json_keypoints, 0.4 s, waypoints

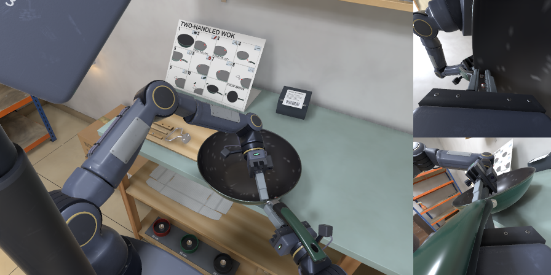R 419 -122 67, 53 85 -2, 80 -50 -32, 7. L 437 -92 82, -71 -60 -38, 40 11 -91, 13. Base. Camera -63 -209 746, 63 39 -67, 52 -85 0
{"right": {"points": [355.5, -223.9, 69.6, 407.7, -115.1, 71.5, 429.5, -128.7, 62.9]}, "left": {"points": [522.1, -20.7, 127.6, 443.8, -90.3, 66.9, 430.6, -94.0, 97.2]}, "base": [0.0, 0.0, 0.000]}

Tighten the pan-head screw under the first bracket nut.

{"right": {"points": [355.3, -224.7, 69.9, 408.6, -116.5, 71.7, 428.2, -128.7, 63.7]}, "left": {"points": [524.8, -15.4, 120.7, 436.1, -82.2, 72.2, 440.9, -100.3, 99.8]}}
